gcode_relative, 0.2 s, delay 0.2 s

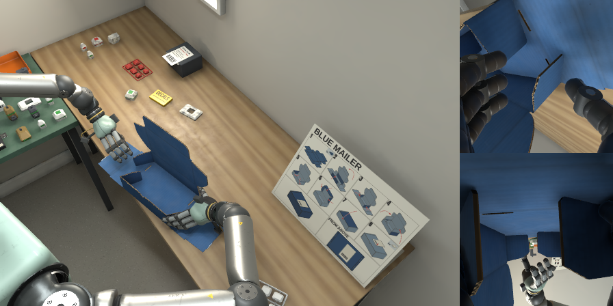R 528 -80 35, -5 80 -60, -100 -5 1, 126, tips 0 -80 143, 23 64 147, 0 78 144, -23 83 142. L 541 214 75, -2 -73 -68, 57 55 -61, 55, tips 0 37 145, 23 -35 147, 0 -35 147, -23 -36 147. Base. Camera 113 -603 1200, 47 37 -80, 63 -78 0

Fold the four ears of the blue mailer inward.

T1 G91 G1 X0.0 Y0.0 Z0.0 A0.0 B0.0 C0.0 S125.5
T1 M100 (ring) 0.0 1.1 -0.1
T2 G91 G1 X7.3 Y-22.1 Z-1.8 A-0.3 B-0.1 C0.2 S54.8
